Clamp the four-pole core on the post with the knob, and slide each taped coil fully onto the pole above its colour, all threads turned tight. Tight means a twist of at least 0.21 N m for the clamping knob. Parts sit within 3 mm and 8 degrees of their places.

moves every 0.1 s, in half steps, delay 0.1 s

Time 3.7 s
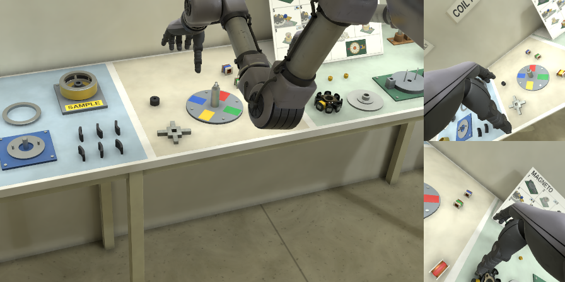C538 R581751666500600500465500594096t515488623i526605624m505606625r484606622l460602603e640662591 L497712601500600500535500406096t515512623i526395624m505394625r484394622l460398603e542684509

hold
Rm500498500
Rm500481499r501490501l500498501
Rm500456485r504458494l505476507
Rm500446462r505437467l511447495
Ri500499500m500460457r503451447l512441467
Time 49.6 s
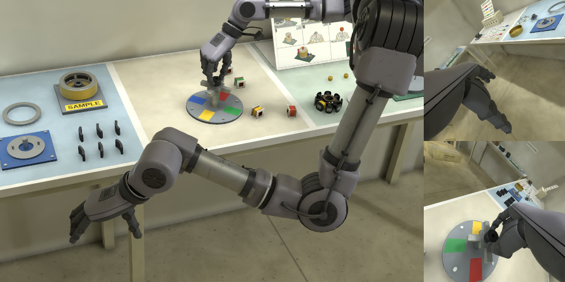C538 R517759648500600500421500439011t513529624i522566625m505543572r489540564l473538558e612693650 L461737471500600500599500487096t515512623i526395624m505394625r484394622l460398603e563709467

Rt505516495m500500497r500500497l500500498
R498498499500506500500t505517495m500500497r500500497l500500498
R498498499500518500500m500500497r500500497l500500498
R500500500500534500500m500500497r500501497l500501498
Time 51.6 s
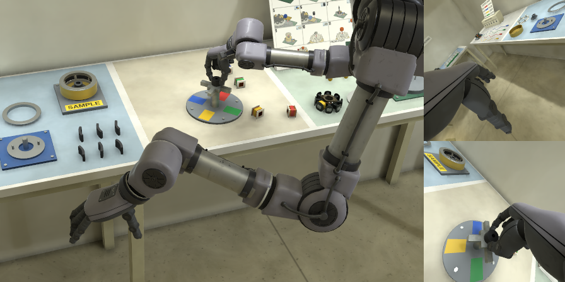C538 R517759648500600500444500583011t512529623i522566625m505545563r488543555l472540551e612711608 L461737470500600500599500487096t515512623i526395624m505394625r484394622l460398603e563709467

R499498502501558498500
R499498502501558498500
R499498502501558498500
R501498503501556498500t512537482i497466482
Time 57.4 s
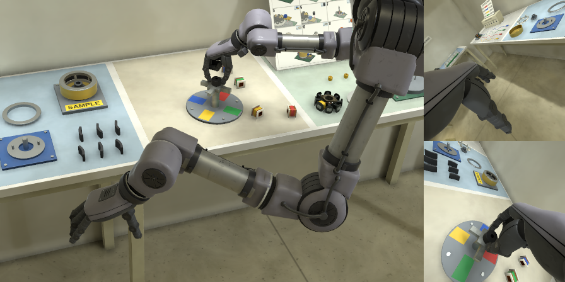C538 R517758649500600500408500538014t515526625i522566626m505544574r489540566l473537559e620705624 L461737471500600500599500487096t515512623i526395624m505394625r484394622l460398603e563709467

Rm500500497r500500497l500500497
Rt506540481i497462479m500500497r500500497
Rm500500497l500500498
R499500502500502500500m500500497r500500497l500500498
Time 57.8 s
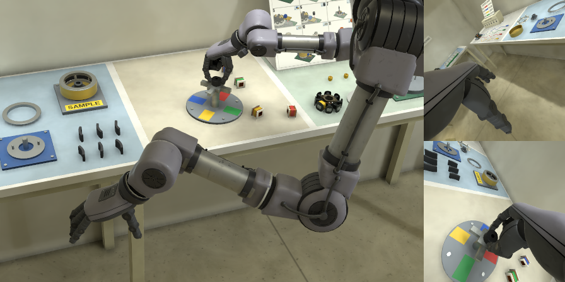C538 R517758648500600500408500539011t513528624i522565625m505544570r489540562l473538556e620706623 L461737470500600500599500487096t515512623i526395624m505394625r484394622l460398603e563709467

R499500502500512500500
R500500500500526500500t508539482m500500497r500501497l500501498
R500500500500542500500
R501500503501552498500t510538483i497464481m500500497r500501498l500501498
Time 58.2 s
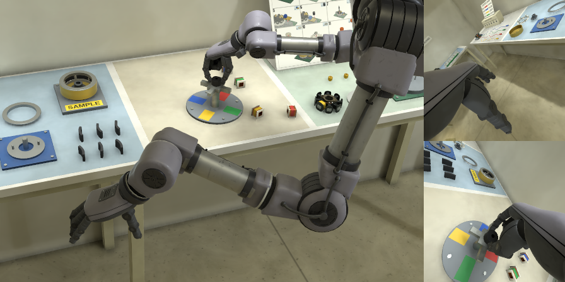C538 R517758648500600499412500547011t511529624i522564625m505544567r488541558l473538554e619707621 L461737470500600500599500487096t515512623i526395624m505394625r484394622l460398603e563709467

R501500503503556499500
R503498503503558499500t514536484i497465482m500501498r500501499l500501498
R502498501500558500500
R500500500500556500500t515534485i497467483r500501499l500501499
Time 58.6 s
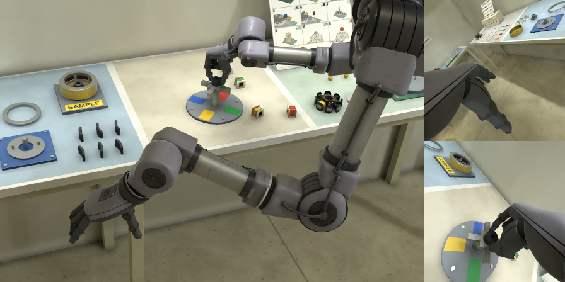C538 R517758648500600500436500577010t508529623i522564625m505544563r488542556l473539552e613711610 L461737471500600500599500487096t515512623i526395624m505394625r484394622l460398603e563709467

R501498498501544498500t516534486i497468484l500501500
R501498498501528498500t518533486i498469484
R501500498500522500500
R495498496500520500500
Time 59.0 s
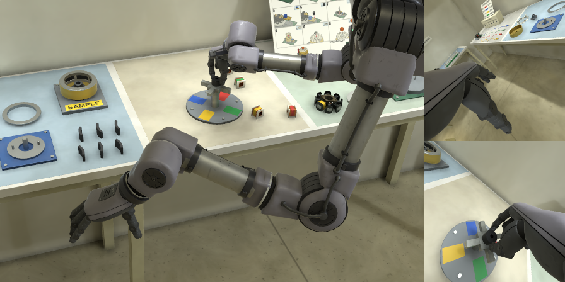C538 R518758649500600500463500593010t508530623i522563625m505545563r488543556l472540551e606712604 L461737471500600500599500487096t515512623i526395624m505394625r484394622l460398603e563709467

R493498495500520500500t516532487i498470485
R493500495499522502500
R490498493497534501500
R487498495497548501500
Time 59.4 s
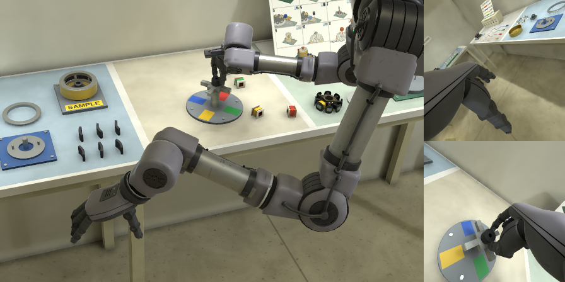C538 R519759649500600501478499598008t511531623i522563625m505545563r488543556l472540551e603713602 L461737471500600500599500487096t515512623i526395624m505394625r484394622l460398603e563709467

R487498495499556502500
R487498495499554502500t508528488i497472486
R482498497499542502500t508526489i498474487
R482496497499528502500t509523490i498474488
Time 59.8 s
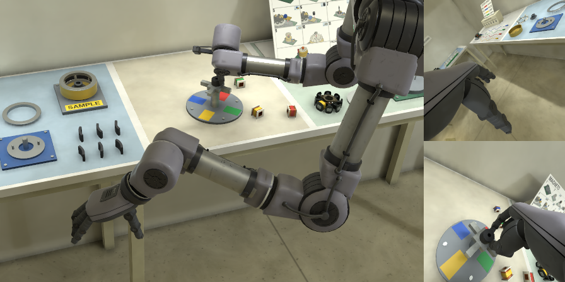C538 R520759648501600500514499599004t509534622i522561624m505545563r488543556l472540551e594713600 L461738471500600500599500487096t515512623i526395624m505394625r484394622l460398603e563709467

R484496496499520502500t511522491i498476488
R484496497499518502500
R484496497499518502500
R486496496498520504500
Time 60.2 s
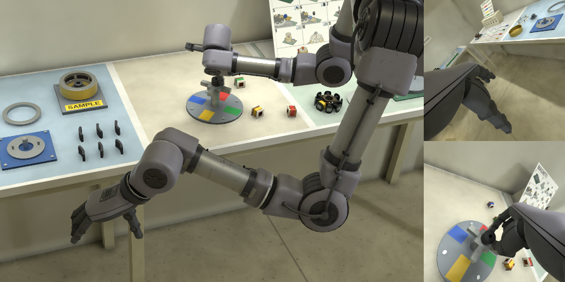C538 R519759648501600501532499595002t505536621i522560624m505545563r488543556l472540551e588713600 L461737471500600500599500487096t515512623i526395624m505394625r484394622l460398603e563709467

R486496496498534504500
R486496496497544501500
R481494499497532501500t513521492i498475489
hold
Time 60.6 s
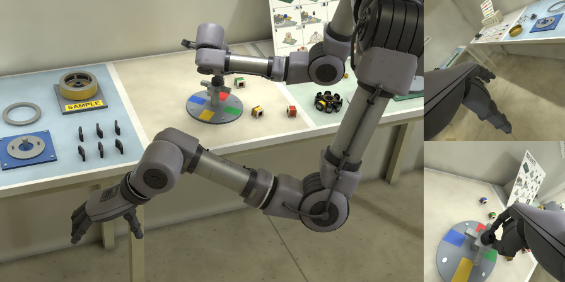C538 R520759648501600501553499585000t505539620i522559623m505545563r488543556l472540551e583712601 L461737470500600500599500487096t515512623i526395624m505394625r484394622l460398603e563709467

R482494501498502504500t513518493
Rt512515495i498478490
Rt512511497i499481492
R494498500500500500500t512507498i499484493
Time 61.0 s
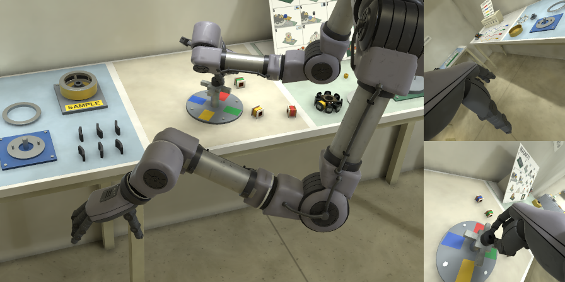C538 R520759648501600501559499581000t504542619i521558624m505545563r488543556l472540551e581712601 L461737471500600500599500487096t515512623i526395624m505394625r484394622l460398603e563709467

Rt510503500
Rt509506499i498483493
hold
hold
